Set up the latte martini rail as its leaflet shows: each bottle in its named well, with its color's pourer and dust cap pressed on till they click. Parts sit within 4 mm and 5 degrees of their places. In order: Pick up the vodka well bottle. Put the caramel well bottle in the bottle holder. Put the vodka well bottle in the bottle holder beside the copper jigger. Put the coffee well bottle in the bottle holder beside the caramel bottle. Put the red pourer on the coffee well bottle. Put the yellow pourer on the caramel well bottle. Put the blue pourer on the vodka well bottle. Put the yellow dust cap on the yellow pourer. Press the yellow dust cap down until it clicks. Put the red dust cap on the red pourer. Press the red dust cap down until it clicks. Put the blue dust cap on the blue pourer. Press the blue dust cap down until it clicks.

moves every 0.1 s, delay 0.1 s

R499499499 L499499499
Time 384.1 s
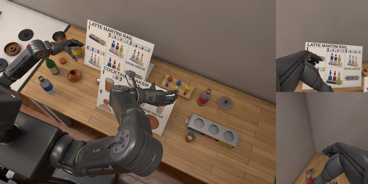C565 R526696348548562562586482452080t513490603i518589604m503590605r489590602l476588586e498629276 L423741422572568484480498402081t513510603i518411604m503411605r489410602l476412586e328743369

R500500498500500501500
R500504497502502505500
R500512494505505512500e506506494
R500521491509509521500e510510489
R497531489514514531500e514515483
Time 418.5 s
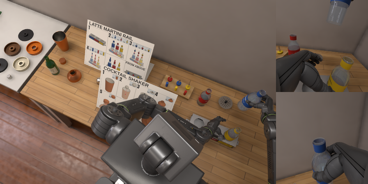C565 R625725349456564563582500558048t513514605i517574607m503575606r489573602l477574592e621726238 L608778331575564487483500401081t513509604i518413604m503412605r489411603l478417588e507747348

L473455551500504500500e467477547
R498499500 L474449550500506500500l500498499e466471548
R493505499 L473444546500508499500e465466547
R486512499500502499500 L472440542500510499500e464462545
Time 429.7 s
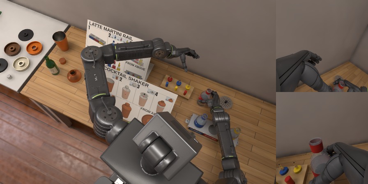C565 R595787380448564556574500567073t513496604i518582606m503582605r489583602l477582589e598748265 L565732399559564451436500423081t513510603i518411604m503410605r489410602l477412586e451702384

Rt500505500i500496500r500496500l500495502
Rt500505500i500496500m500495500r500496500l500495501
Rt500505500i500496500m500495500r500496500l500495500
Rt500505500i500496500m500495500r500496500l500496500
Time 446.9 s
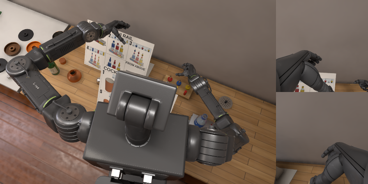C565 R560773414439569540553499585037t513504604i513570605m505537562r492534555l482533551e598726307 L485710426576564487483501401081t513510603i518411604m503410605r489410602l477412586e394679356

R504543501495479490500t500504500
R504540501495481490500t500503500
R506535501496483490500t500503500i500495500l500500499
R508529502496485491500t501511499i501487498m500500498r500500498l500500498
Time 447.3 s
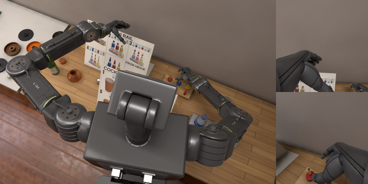C565 R559787414439576521532499595028t512511605i513567605m505537562r492534555l482533551e600716322 L485710426576564488483500401081t513510603i518411604m503410605r489410602l477412586e394679356

R509520502497489492500t500503500i500497500m501500500r500501500l500500499
Rt500499500i500504500m500500501r500500501
R504503499499496497500i499508501m500500501r500500501l500500501
hold
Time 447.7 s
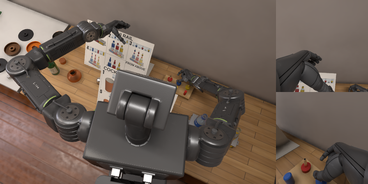C565 R561796415443581511519500598020t513516604i513562605m505537562r492534555l482533549e594707337 L485710426576564487483500401081t513510603i518411604m503410605r489410602l477412586e394679356

hold
hold
R498500498
R493503499
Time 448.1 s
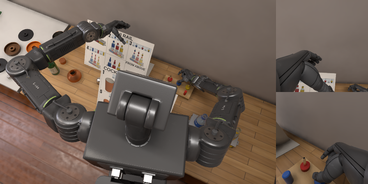C565 R561796415443582510517500599026t513513604i513566605m505537562r492534555l482533550e593706338 L485710426576564487483501401081t513510603i518411604m503410605r489410602l477412586e394679356

R487507499
R481510499500500499500
R477512499
R477512499
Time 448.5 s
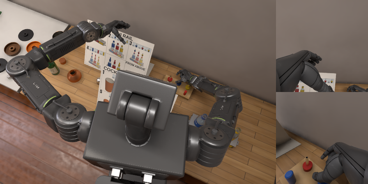C565 R559798415443582510517500599026t513513604i513566605m505537562r492534555l482533550e591708338 L485710426576564487483500401081t513510603i518411604m503410605r489410602l477412586e394679356

R480511500
R483510500
R486508501
R490506500
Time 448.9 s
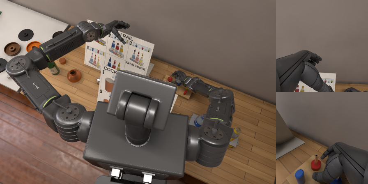C565 R552801415444582509517500599026t513513604i513566605m505537562r492534555l482533550e586712338 L485710426576564487483500401081t513510603i518411604m503410605r489410602l477412586e394679356

hold
hold
hold
Rt500504500i500497500
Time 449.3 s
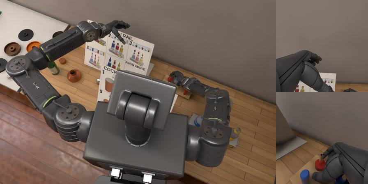C565 R549803416444582510517500599026t513513604i513566605m505537562r492534555l482533550e583714339 L485710426576564487483501401081t513510603i518411604m503410605r489410602l477412586e394679356

Rt500506500i500495500
Ri500499500
Rt499505500
Rt499504500
Rt499504500
Rt499504500
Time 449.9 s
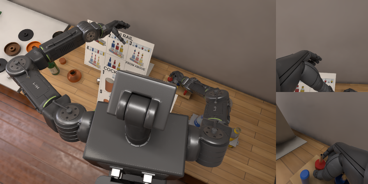C565 R549803416444582510517500599019t513519605i512566606m505537562r492534555l482533550e583714339 L485710426576564487483500401081t513510603i518411604m503410605r489410602l477412586e394679356

Rt499505500
Rt499505500
Rt499505500
Rt499505500
Rt499506500
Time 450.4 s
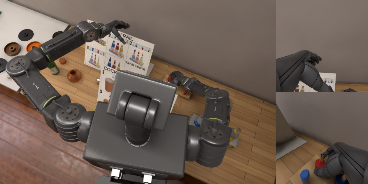C565 R549803416444582510517500599015t514523605i512566606m505537562r492534555l482533550e583714339 L485710426576564487483500401081t513510603i518411604m503410605r489410602l477412586e394679356

Rt499504498i501495499
Rt499508497i501490499m500500498r500500498l501500498
Rt500510496i501489498m500500497
Rt499507498i500494499r500500497
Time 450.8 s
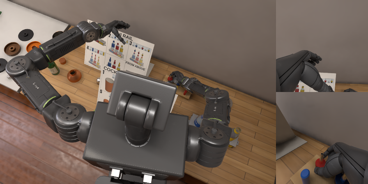C565 R549803415444582510517500599012t514525605i513564605m505537562r492534555l482533550e582714339 L485710426576564487483500401081t513510603i518411604m503410605r489410602l477412586e394679356

Rt500504499i500497500m500500497l500500498
Rr500500498l500500498
Rm500500497r500500498
Rr500501498l500501499
Rm500500499
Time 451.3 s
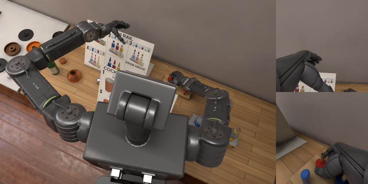C565 R549803416444582510517500599012t514525604i513563605m505537557r492534551l482533546e582714339 L485710426576564487483501401081t513510603i518411604m503410605r489410602l477412586e394679356

R500498498t500506498i500496499
R500492498t500507498i500495499l500500499
R500483498t500506498i500496499m500500499r500501499
R500472498t500504499
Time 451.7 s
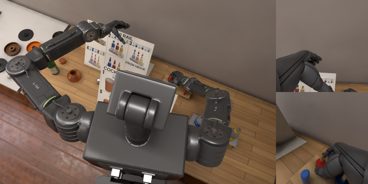C565 R549802416444582510517500599012t514526604i512564605m505537557r492535550l482534546e583714339 L485710426576564487483500401081t513510603i518411604m503410605r489410602l477412586e394679356

R500464498
R504459497t500505499i500494499
R510457496t501506499l500501500
R518456494t501508498i501493499m500501499r500500499l500501499
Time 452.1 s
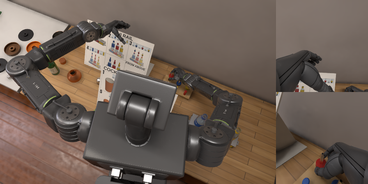C565 R550792416444583510517500598012t514525604i512563605m505537556r492535550l482534545e592711334 L485710426576564487483500401081t513510603i518411604m503410605r489410602l477412586e394679356

R523457493t501509498i502492499m500501498r499500498
R523464493t500510498i501490499l500501498
R519472494500500501500i501490499m500500498r500501498
R512483495
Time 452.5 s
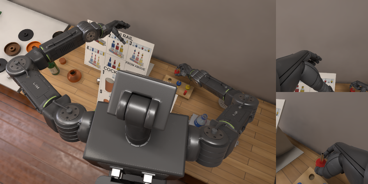C565 R557780414444583510517500598011t514526604i512563605m505538554r491535548l482535544e603705330 L485710426576564487483500401081t513510603i518411604m503410605r489410602l477412586e394679356

R505491496t500507498i501492499
Rt500504498i501495499
Rt500503499i501496500m500500502r500499502l501499501
Rm500500503l501499502
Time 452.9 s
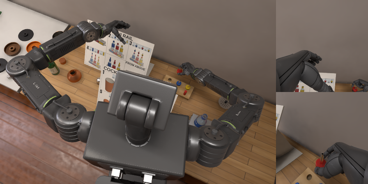C565 R559777414444582510518500598012t514525604i513563605m505538553r492536547l481535543e606701329 L485710426576564487483500401081t513510603i518411604m503410605r489410602l477412586e394679356

Rr500499503
Ri500496499m500499502
hold
R499499498
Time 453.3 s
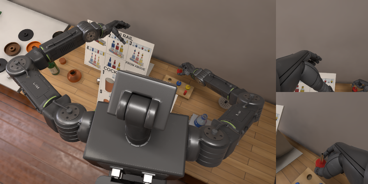C565 R559777414444582510517500598012t513525605i513563605m505537556r492535550l482534545e606701329 L485710426576564487483500401081t513510603i518411604m503410605r489410602l477412586e394679356

hold
hold
R499499498
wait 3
B497498500
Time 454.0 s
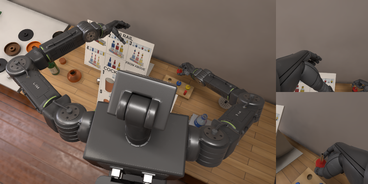C565 R559777414444582510517500598012t513525605i513563605m505537556r492535550l482534545e606701329 L485710426576564487483500401081t513510603i518411604m503410605r489410602l477412586e394679356

B488493500
B475485500
B462477500
B453472500
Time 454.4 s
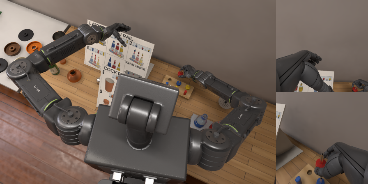C565 R561777408444582509517501598012t513525605i513563605m505537556r492535550l482534545e609701323 L487711421576564487483500401081t513510603i518411604m503410605r489410602l477412586e395679351

B448469500
B448469500
B453472500
B462477500
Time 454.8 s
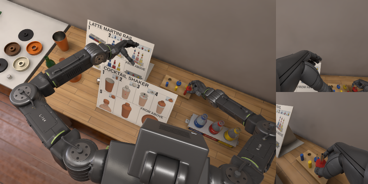C565 R571776383444582510517500598012t513525605i513563605m505537556r492535550l482534545e617701301 L497709395576564488483501401081t513510603i518411604m503410605r489410602l477412586e404679329

B473484500
B486492500
hold
hold
